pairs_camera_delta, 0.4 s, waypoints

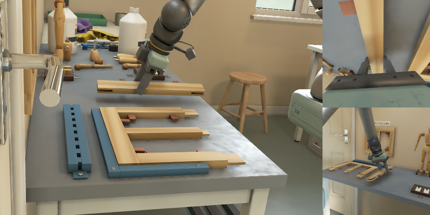R -62 -62 1087, -45 77 45, 18 57 -80, 40. Camera 1121, 9 -94 -32

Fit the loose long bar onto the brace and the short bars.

position x=+68 y=+21 z=-64 rotation rx=+3.9 ry=-25.2 rz=-8.1 grip=-10
